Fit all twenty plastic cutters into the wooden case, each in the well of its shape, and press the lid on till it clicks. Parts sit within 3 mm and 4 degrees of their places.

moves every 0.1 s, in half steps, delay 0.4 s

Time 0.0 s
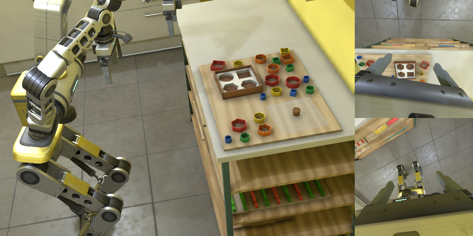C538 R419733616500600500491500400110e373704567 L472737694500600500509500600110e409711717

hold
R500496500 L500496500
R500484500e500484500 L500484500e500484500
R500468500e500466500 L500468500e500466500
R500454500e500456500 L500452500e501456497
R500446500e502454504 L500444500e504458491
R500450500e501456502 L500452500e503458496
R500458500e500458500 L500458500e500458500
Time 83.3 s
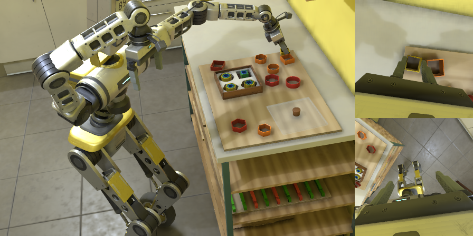C538 R456709567500600500447500415110e392680544 L592803737544590501502500400037e496743733

L496446497
L493444495
L478460484
L459482467500496500500
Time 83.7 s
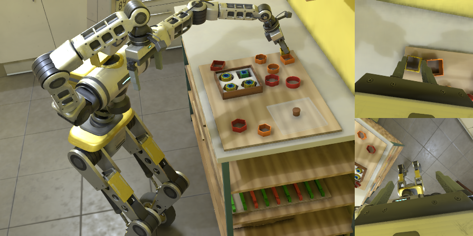C538 R456709567500600500447500415110e392680544 L592798737545590501502500400037e496742733

L436496449500494500500
L418500436498494501500
L408500428498494501500
L404502425501492502500e447528524
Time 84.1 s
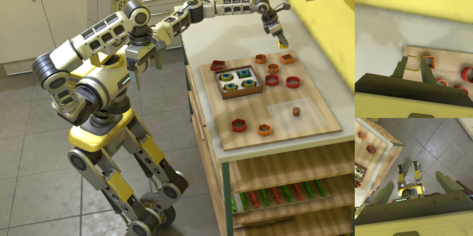C538 R456709567500600500447500415110e392680544 L587791733545590501503500400037e490743737

L404502425501492502500
L406502424498494501500
L408504428499494503500
L414504431499494503500
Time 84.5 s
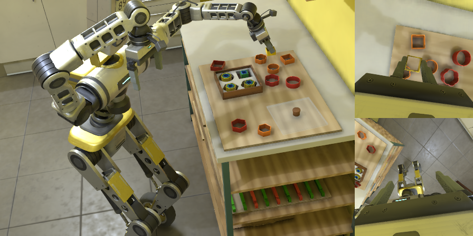C538 R456709567500600500447500415110e392680544 L568791718544589504508501400037e478749745

L428508442499494503500
L448514459e493506504
L469514475499498503500
L486508489
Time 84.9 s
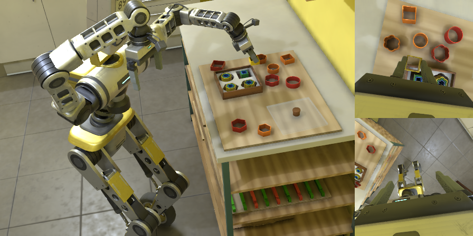C538 R456709567500600500447500415110e392680544 L547791701544589507514500401037e471751747

hold
L500502500
hold
L500504500
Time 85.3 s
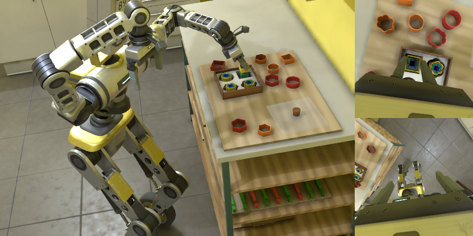C538 R456709567500600500447500415110e392680544 L542793697544590507515500401037e471751747

L498512501499500498500
L498522501
L500530500
L500530500
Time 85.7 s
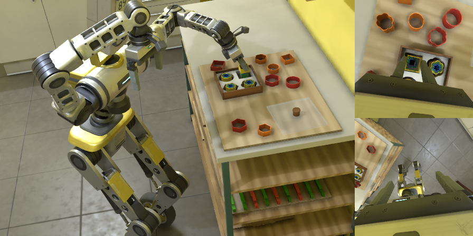C538 R456709567500600500447500415110e392680544 L542794697544590507515500401037e471751747

L500524500
L501514502
L500506500
hold
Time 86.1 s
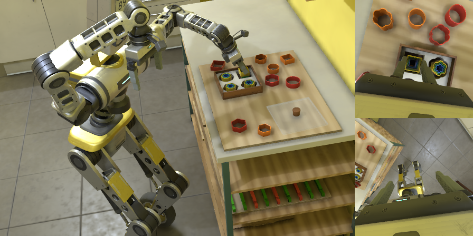C538 R456709567500600500447500415110e392680544 L542799697544590507515500401037e470751747

hold
L500502500500500500506
hold
hold
hold
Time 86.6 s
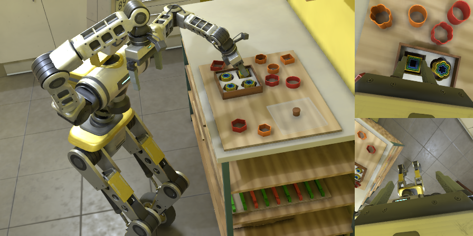C538 R456709567500600500447500415110e392680544 L542800697544589507515500401037e470751748

L500488500
L500470500
L500464496
L500476491
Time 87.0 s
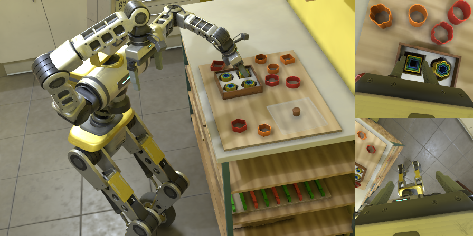C538 R456709567500600500447500415110e392680544 L542801697544589507515500401043e470751748

L502490472502500504500
L506496445501498506500
L508500418498498510512
L509502393496498511500
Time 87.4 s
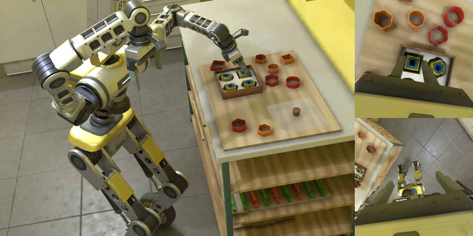C538 R456709567500600500447500415110e392680544 L541795696544589507515500401043e471751747

L509502381497496513500
L509502377497496513500
L509500377497498513500e592456402
L508500377497498513500
